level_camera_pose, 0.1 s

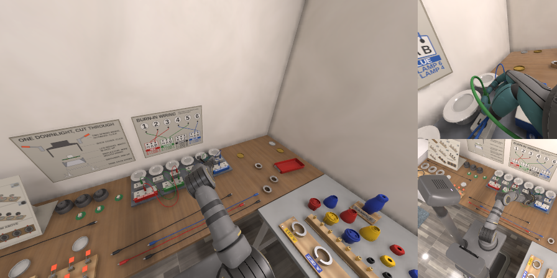R -17 683 739, -46 53 71, 82 -5 57, 1, tips 15 30 91, 15 49 91, 6 38 52. Base. Camera 757, 0 57 82, 100 0 0
R496671435454553571582495557001t500500500i500500500m500500500 B500500500

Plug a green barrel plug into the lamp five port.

R496672435454555570582496557000t501508496i502492495
